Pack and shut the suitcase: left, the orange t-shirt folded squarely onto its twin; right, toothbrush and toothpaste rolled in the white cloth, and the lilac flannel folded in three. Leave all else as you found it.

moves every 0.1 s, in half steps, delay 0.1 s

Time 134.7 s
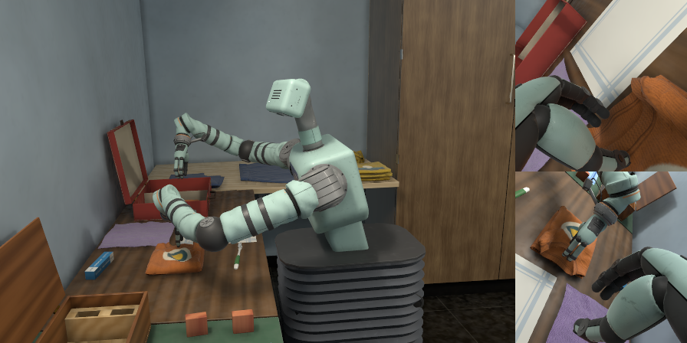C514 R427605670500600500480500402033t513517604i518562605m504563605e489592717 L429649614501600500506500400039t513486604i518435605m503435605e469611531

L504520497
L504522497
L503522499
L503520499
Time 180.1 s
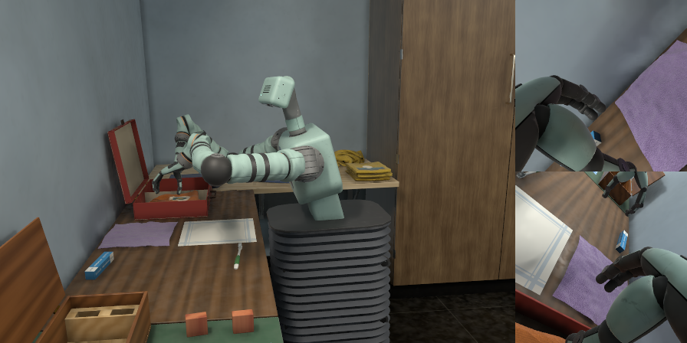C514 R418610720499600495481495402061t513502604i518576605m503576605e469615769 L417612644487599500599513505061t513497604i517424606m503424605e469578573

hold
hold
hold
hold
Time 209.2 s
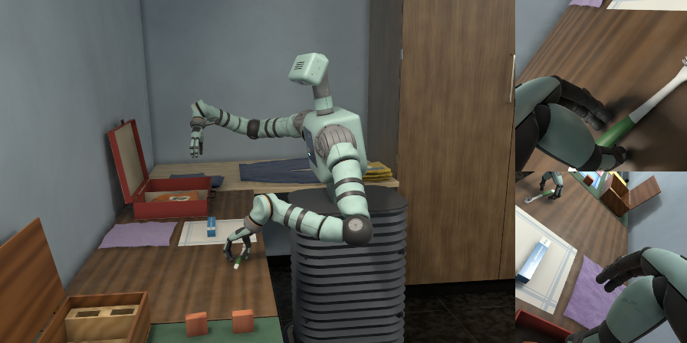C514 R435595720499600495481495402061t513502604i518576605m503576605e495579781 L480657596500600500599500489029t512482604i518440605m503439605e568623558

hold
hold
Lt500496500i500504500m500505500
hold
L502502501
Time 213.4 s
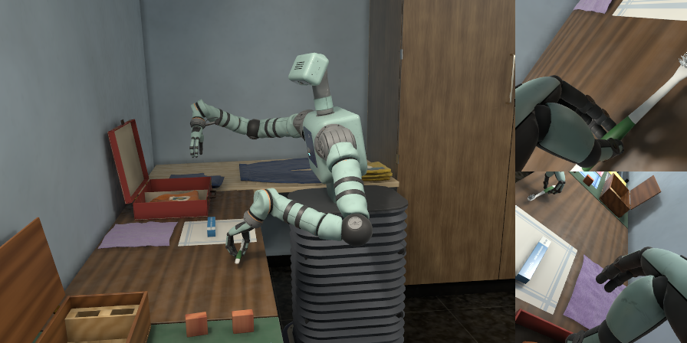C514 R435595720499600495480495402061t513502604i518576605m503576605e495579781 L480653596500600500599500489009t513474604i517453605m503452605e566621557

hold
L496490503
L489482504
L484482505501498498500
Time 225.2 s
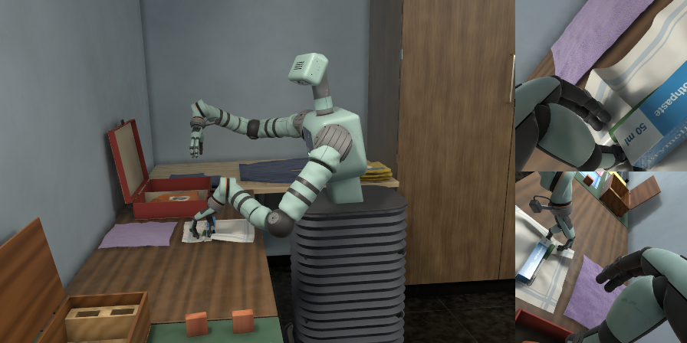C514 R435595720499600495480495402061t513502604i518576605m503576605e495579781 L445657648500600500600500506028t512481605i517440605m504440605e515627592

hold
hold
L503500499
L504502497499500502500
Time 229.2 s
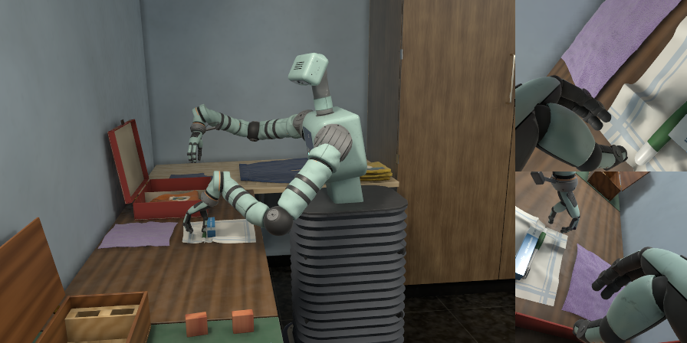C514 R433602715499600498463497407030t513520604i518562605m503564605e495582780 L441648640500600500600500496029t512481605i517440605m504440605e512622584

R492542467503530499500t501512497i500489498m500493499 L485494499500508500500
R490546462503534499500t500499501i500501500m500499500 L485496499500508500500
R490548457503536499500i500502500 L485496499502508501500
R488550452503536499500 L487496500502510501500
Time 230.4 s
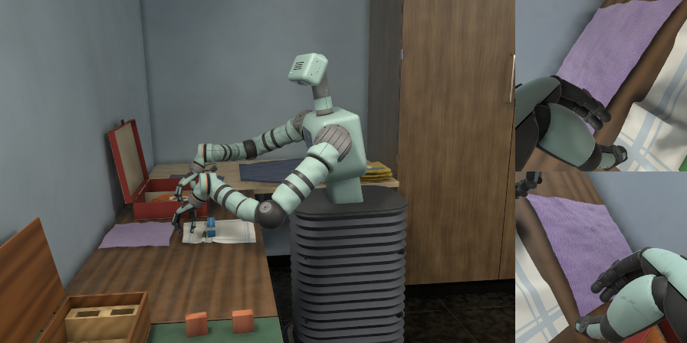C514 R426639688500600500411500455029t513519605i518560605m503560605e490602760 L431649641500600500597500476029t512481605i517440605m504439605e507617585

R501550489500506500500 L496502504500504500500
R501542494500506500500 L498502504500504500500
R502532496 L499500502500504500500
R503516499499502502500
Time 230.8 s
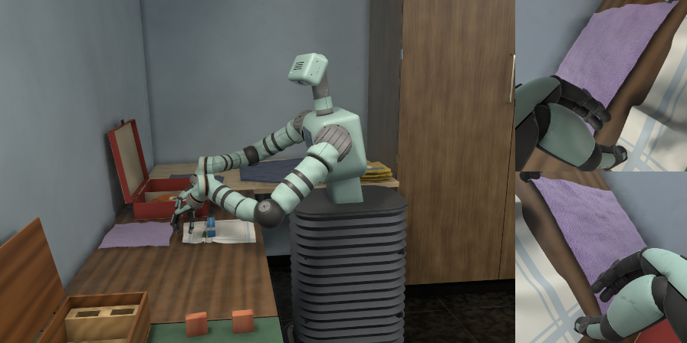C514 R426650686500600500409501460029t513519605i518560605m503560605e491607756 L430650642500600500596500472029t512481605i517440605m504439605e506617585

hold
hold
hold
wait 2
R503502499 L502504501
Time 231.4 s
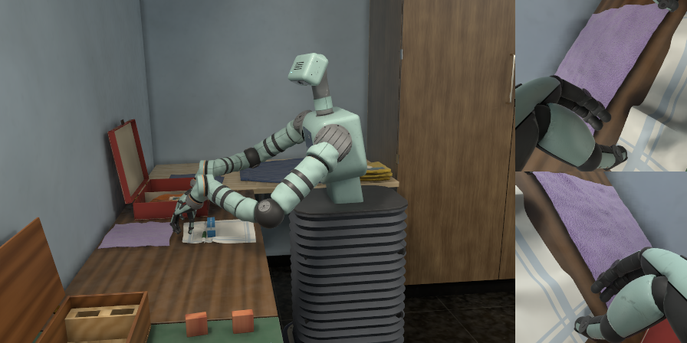C514 R426651686500600500408500460029t513519605i518560605m503560605e491607756 L429650642500600500596500472029t512481605i517440605m504439605e506617585

R504508500 L502510501
R506512501 L502516501
R506514501501500498500 L502520501
R506512501 L502516501
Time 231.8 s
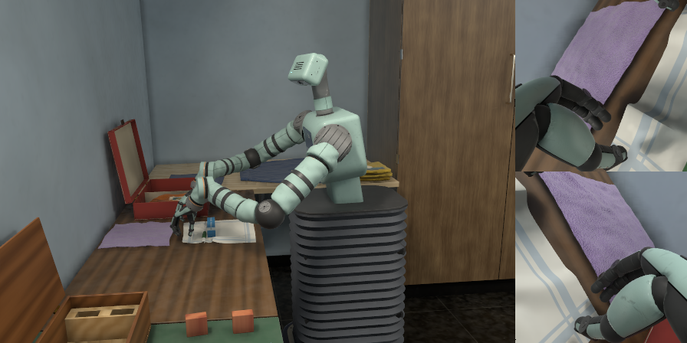C514 R426654686500600500408500460029t513519605i518560605m503560605e492609756 L429653642500600500596500472029t512481605i517440605m504439605e507618586

R504508500 L502512501
R503504499
hold
R502496501
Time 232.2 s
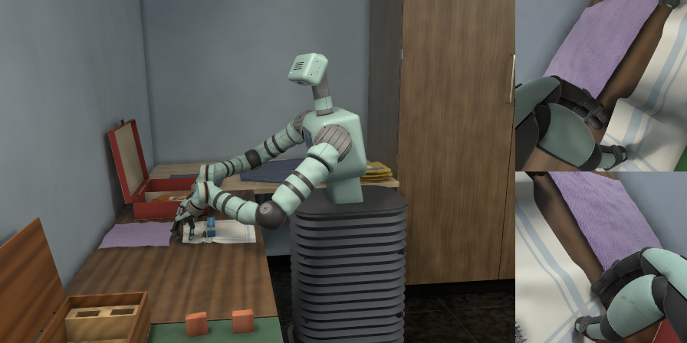C514 R427656686501600500408501460029t513519605i518560605m503560605e492609756 L429656642500600500596500472029t512481605i517440605m504439605e508619586

hold
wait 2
R503498499 L503498499
R503500499 L503502499
R502502501 L502502501
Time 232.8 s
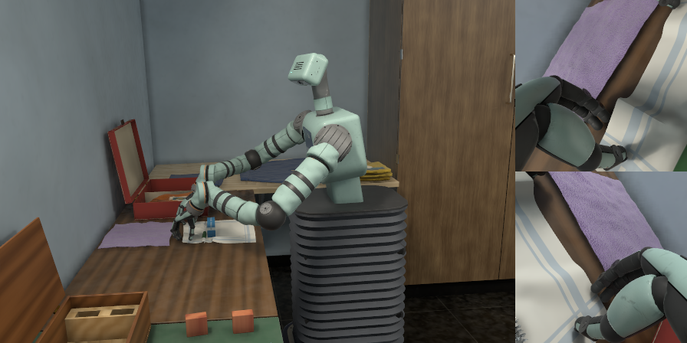C514 R427656686501600500408501460029t513519605i518560605m503560605e493610756 L429656642500600500596500472029t512481605i517440605m504439605e508619586

R502502501 L502502501
R503502499 L502502501
R503502499 L503504499
L503502499
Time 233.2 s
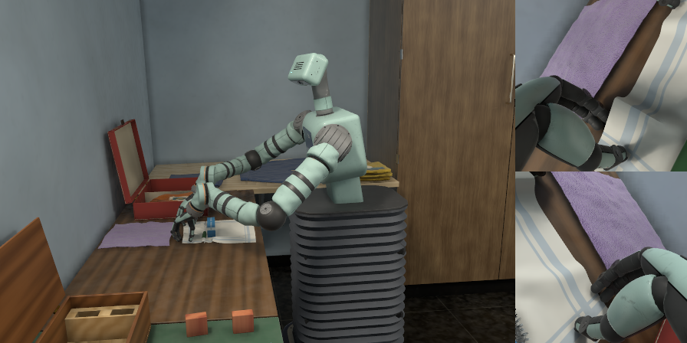C514 R427657686500600500408500460029t513519605i518560605m503560605e493610756 L429657642500600500596500472029t512481605i517440605m504439605e508619587

hold
Rt500499499 Lt500501500
hold
Rt499499499
R502500501 Lt500501500
R504500502t500504500i500496500m500495500 L503502499t500495500i500505500m500505500
R505500503 L505502498
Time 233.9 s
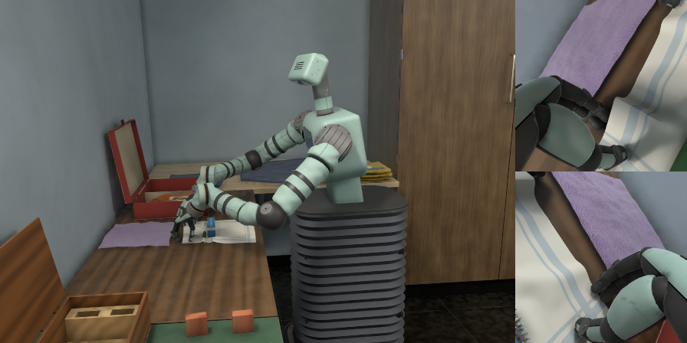C514 R427657686500600500408500460030t512518604i518560605m503560605e493610756 L429657642500600500596500472029t513481604i517440605m504440605e508619587

R507500504i500496500 L508502497i500505500m500505500
R507500504t500503500i500496500m500496500 L507502499t500495500i500506500m500505500
R507502504t500503500i500496500m500496500 L507502499t500496500i500505500m500505500
R507502504i500496500m500496500 L508502497t500496500i500506500m500505500
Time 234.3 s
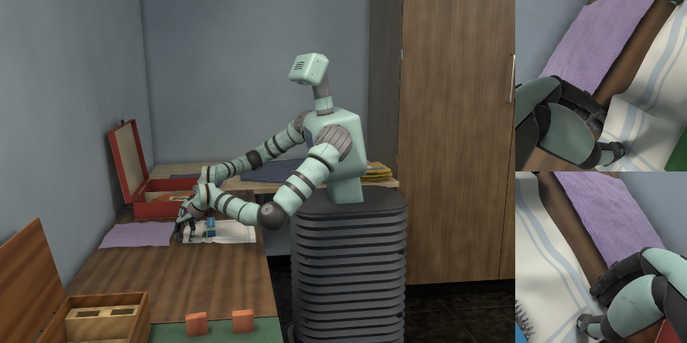C514 R428657687500600500408500460020t513522604i518555605m503554605e493610757 L431657642500600500596500472018t512476605i517446606m504446605e509619586

R507502504t500503500i500496500m500496500 L508502497t500495500i500506500m500505500
R507502504t500503500i500496500m500496500 L508502497t500496500i500506500m500505500
R509504504t500503500i500496500m500496500 L508502497t500496500i500507499m500505500
R509502504t500503500i500496500m500496500 L508502497t500495500i500508499m500505500
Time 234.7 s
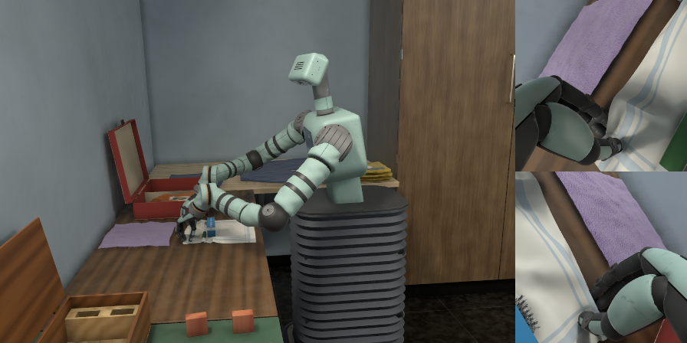C514 R429657687500600500408500460012t513526604i518551605m503550605e494611758 L432657641499600501596501472007t512471605i518451606m504452605e510620585

R507502504t500503500i500496500m500496500 L508502497t500495500i500508499m500505500
Rt500503500i500496500m500496500 Lt500496500i500506499m500505500
Rt500503500i500496500m500496500 Lt500496500i500506498m500505500
Rt500503500i500496500m500496500 Lt500495500m500505500
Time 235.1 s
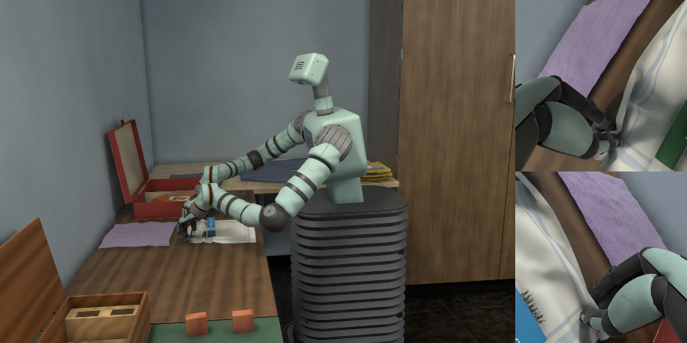C514 R430657687500600500408500460004t513529604i518546605m503545605e494611758 L433657641500600500596500472000t512467605i518456606m504458606e510620585

Rt499503500i500496500m500496500 L503504499t501492497i499507497m500502498
Rt499504500i500496499m500496500 Lt502479491i498516493m500507496
Ri500496499m500496500 Lt504468483i496523488m501511493
R502504501t500505500i500496499 L501504498t505466480i497525486m501512493
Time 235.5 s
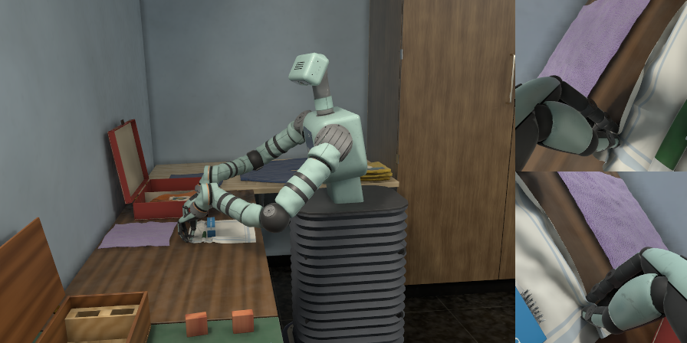C514 R430657687500600500408500460000t513531604i518543605m503541605e494611758 L433657641500600500596500472000t512467605i518457606m503459605e510620585

Rt500501500 Li497525486
Ri500495499m500499500 Lt506467481
Rt501512496i499493497m501496498
Rt502524490i498486494m501492496 Lt506469482
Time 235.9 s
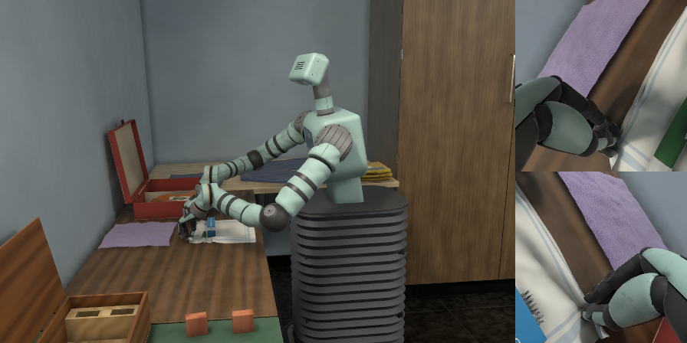C514 R430657687500600500408500460000t513531605i519542605m503540605e494611758 L433657641500600500596500472000t511463604i518460605m504462604e510620585

Rt504535481i496479488m502488493
Rt505535481i497479488m501487493
hold
hold
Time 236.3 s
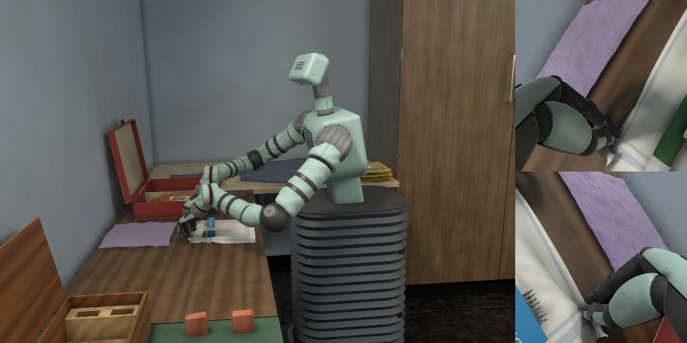C514 R430657687501600500408501460000t513532605i518541605m503538605e494611758 L433658641500600500596500472000t511462604i518461605m504461604e510620585

hold
Li496520488
hold
hold
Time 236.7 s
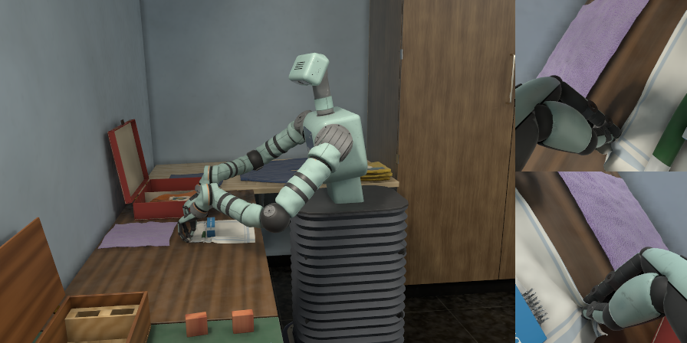C514 R430657688500600500408501460000t513533605i518541605m504538605e494611758 L433658641500600500596500472000t511461603i518462604m503460605e510620585

hold
R500498500501500498500 L501496498499500497500
R500492500502500496500 L503488499498500495500
R500484500503500495500 L502480501498500495500
R502478501503500495500 L506476501496500494500
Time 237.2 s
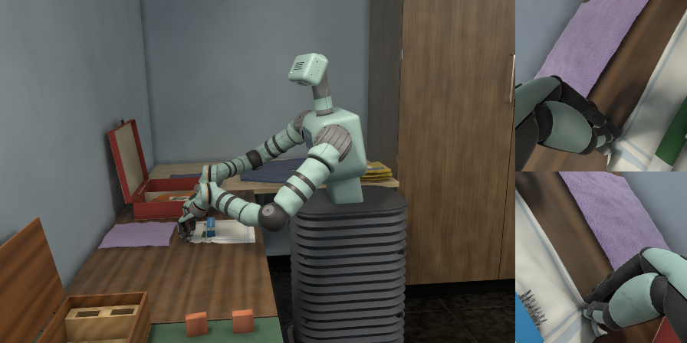C514 R430656687503600501408504460000t513533605i518541605m504537605e493610757 L433656641503600499596497472000t511461603i518462604m503460605e509619585

R506476501504500491500 L511476501496500491500
R509476500505500489500 L511476501496500489500
R512478499505500489500 L511478501496500487500
R516478499506500487500 L515478501496500485500
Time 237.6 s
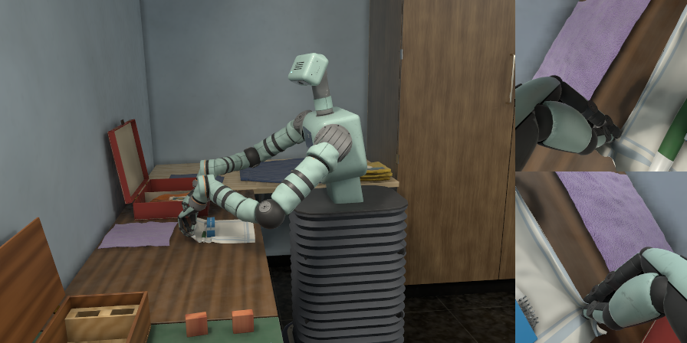C514 R431651688510599505409511460000t513533605i518542605m504537605e491606756 L435651641511599496595488472000t511461603i518462604m503460605e506616586

R521478502507500486500 L521478504496500485500
R524478501505500485500 L523480503496500487500
R526484502505500485500 L526486502496500485500
R527490500507500486500 L528490503495500484500
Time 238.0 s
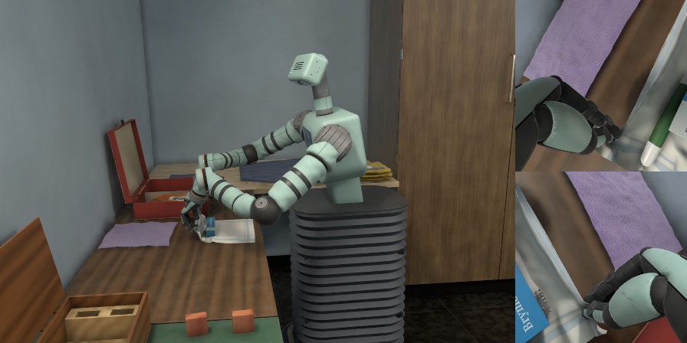C514 R437648688521597509411523461000t513533605i518542605m504538605e489603756 L440648641522597494593477472000t511461603i518462604m503460605e504614586

R527492500507500486500 L525492504495500484500
R526496502507500486500 L526496502496500487500
R523498503506500487500 L526498502496500487500
R524498501504500488500 L523498503497500487500
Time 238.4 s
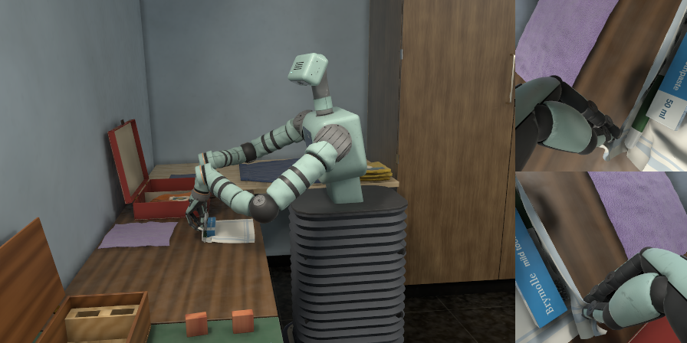C514 R442647688531594514414534463000t513533605i518542605m504538605e487601755 L446647642533594490590466474000t510460603i518462604m503459605e502612587

R520500501503500490500 L519502503498500490500
R517504502504500491500 L517504502498500490500
R515504501504500493500 L513504500497500492500t507475484
R511504501503500495500 L511502501498500495500
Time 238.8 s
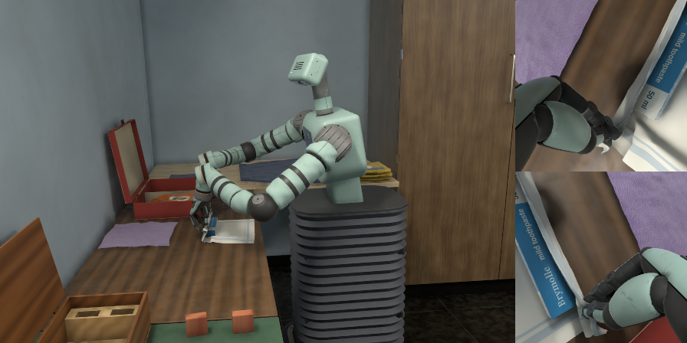C514 R446648688537591517416541464000t513533605i518542605m504538605e487600755 L449648642539591488587459474000t510458602i518463604m503458606e502612587

L508500502499500497500
Lt507476485
hold
hold
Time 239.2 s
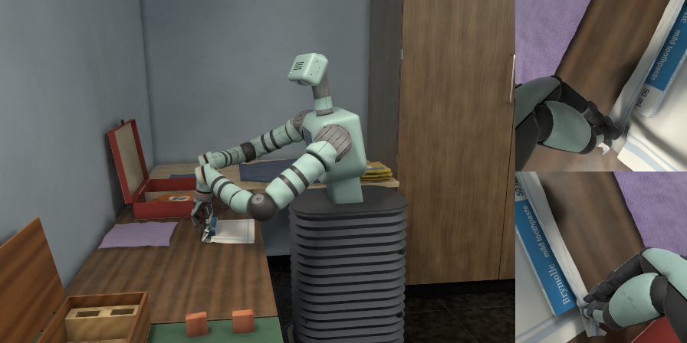C514 R446649689538591517417542464000t513534605i518542605m504538605e487600754 L450649642540591488587458474000t510457601i517467602m503456607e502612587

hold
Li498512492
R504498502
hold
hold
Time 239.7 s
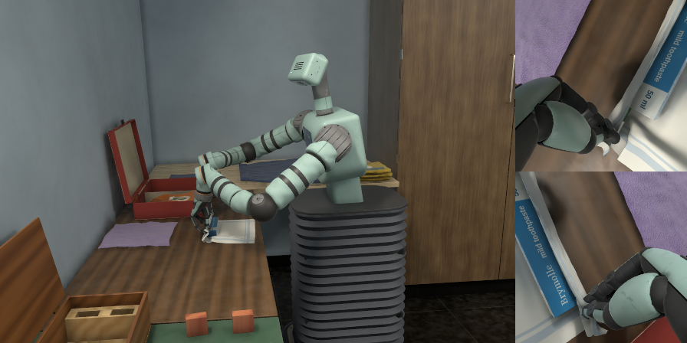C514 R447649689538591517417542464000t513534605i518542605m504538605e487601754 L450649642540591488587458474000t510457601i517468601m503456607e502612587

hold
R503492499 L500492500
R504486500 L498486499
R506480501 L500482500
R509478500498500499500 L504478500
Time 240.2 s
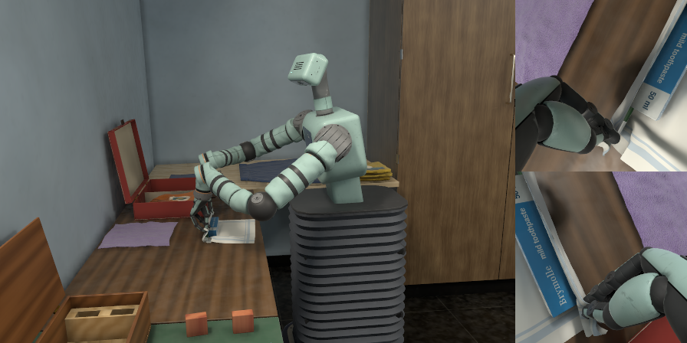C514 R447647689538591517417542464000t513534605i518542605m504538605e487600755 L450647642540591488587458474000t510457601i517468601m503456607e501611587

R511476501 L509474500
R515474501 L515474501
R524478501499500502500 L524478501501498503500
R530484502500500504500 L531484500502498505500
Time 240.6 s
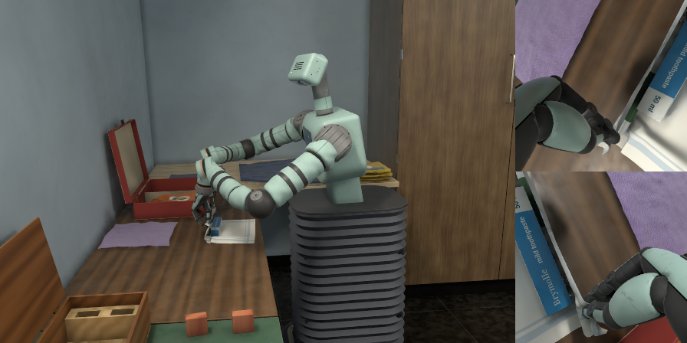C514 R450642689538591516417542464000t513534605i518542605m504538605e486598756 L452642643540591488587458475000t510457601i517468601m503456607e500609586

R537490503498500508500 L537492503503500508500
R538496504496500509500 L539498502504500511500e523520485
R536502505495500511500 L537502503504500511500e527524487
R531506505495500511500 L532504503504500511500e526522488
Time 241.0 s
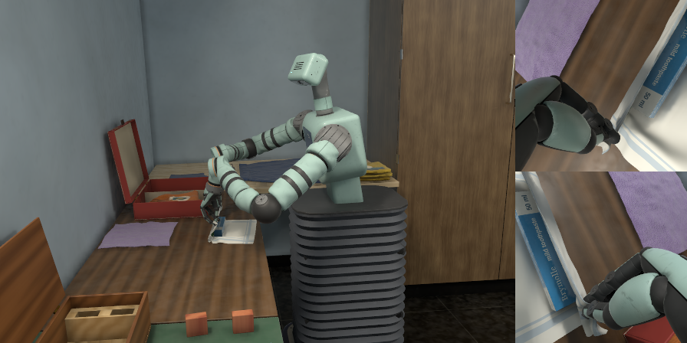C514 R458642689531594513414534463000t513533605i518542605m504538605e489599763 L460642643532594491591467474000t510457601i517468601m503456607e506612580

R528510503495500511500 L527508500504500511500
R523514503496500512500 L522512500504500511500
R519514503497500510500 L520514501504500511500
R517512502496500509500 L516512499502500510500
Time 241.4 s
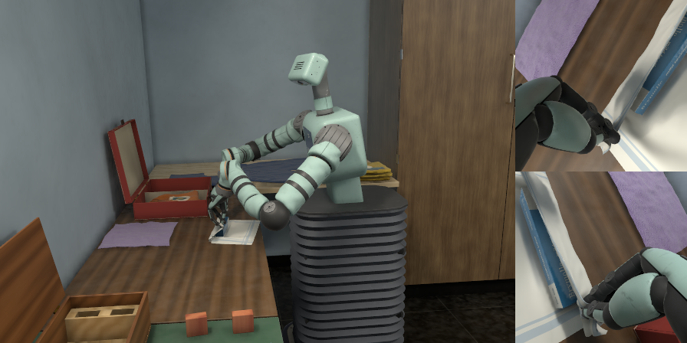C514 R462645690524597510411526462000t513533605i518542605m504538605e493602766 L464644643525597493593474473000t510457601i517468601m503456607e510616578

R515510501496500509500 L513512500502500510500
R513510502496498507500 L513510502503500508500
R509510500497500505500 L509508500502500505500
R506506501498500504500 L507506499502500505500
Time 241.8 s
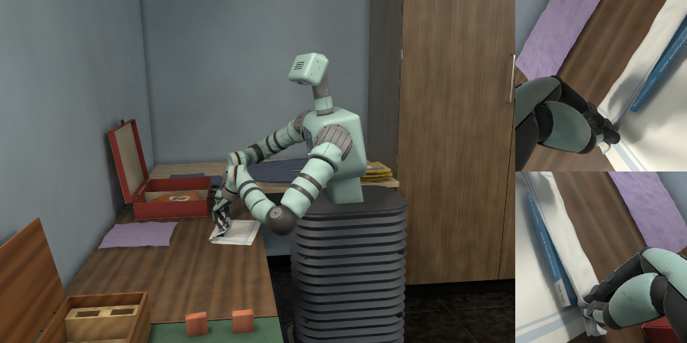C514 R465648690517598507410519461000t513533605i518542605m504537605e497606768 L467648643518598495594481473000t510457601i517468601m503456607e516620577

R504502500
hold
hold
R506498501501500503500m501490493e505508498 L506500501
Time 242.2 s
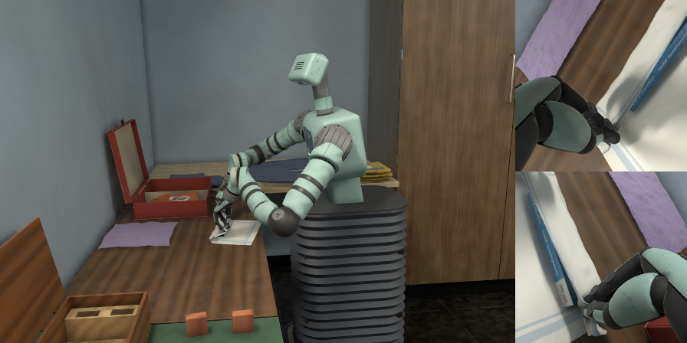C514 R465648690517598507410518461000t513533605i518542605m504537605e497606769 L467648643517599495595483473000t510457601i517468601m503456607e517621576

R513498502t502523488i498487493m500497496 L513504502498502499500t505487492i499503497m501508494
R517496502t500503497i499504499m500510499 L517504502t503508501i501487503m500493499
R520498501t499487500i500516500m500519501 L518504500t503522503i501475504m500485500
R522500500t500484501i499517501m500517501 L521502499t502526505i501474505m500487500
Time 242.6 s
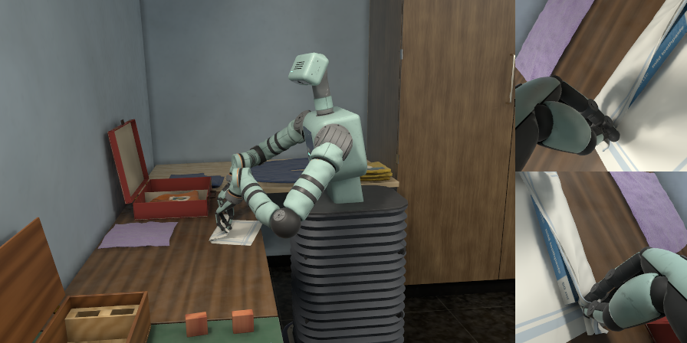C514 R467648690516599507410517461000t513534603i518545605m503542604e498607769 L470650644517598495594482472000t511455600i518465601m503453606e518621576

R525500499t500483501i500516500m501516501 L521502499t503531505i501479504m501487499
R528500498501500503500t500492501i500507500m500507500 L521500497502500501500t502514502i500490501m501495499
R529502496500500504500t500498500i500502499 L524496496503500504500t500504500m500498499
R529502496497500505500 L524492496502500505500t500498500m500501500
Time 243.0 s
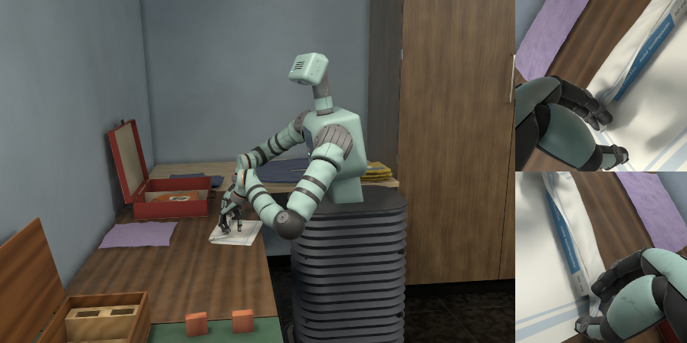C514 R473649689513599507409515461029t513518605i518560605m503560605e500609770 L475650643515599496595484472030t513483605i518441605m504439605e522623574

R530502497497502505500 L521492497502502505500
R526496497497502505500 L519488498501502507500
R521490497497502505500i500499500 L517486497501502507500
R521486497497502505500 L515484496502504505500
